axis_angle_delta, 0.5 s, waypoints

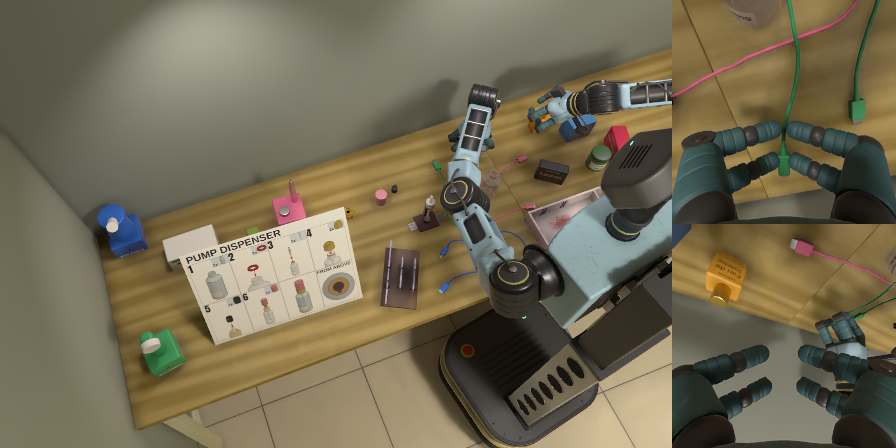R 477 -201 176, 62 17 -77, -29 96 -2, 24, tips 19 -20 109, 19 20 109, -19 20 109, -19 -20 109. L 533 -51 39, -4 2 -100, 42 91 0, 3, tips 19 10 109, 19 -10 109, -19 -12 111, -19 12 111. Base. Camera -139 738 1472, 41 -21 -89, -50 -86 -3

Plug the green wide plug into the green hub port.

right position: 1.2 2.9 -1.3; rotation: -0.07 0.92 -0.38 7.9; gripper: 2.4; thumb: 0.0 0.0 -0.1; index: 0.0 0.0 0.0; middle: 0.0 0.0 0.0; ring: 0.0 0.0 0.0
left position: -1.2 2.8 7.3; rotation: -0.50 -0.68 -0.53 20.4; gripper: 0.3; thumb: 0.0 -0.1 0.0; index: 0.0 0.0 0.0; middle: 0.0 0.9 -0.7; ring: 0.0 -0.9 -0.7
base: 0.0 0.0 0.0
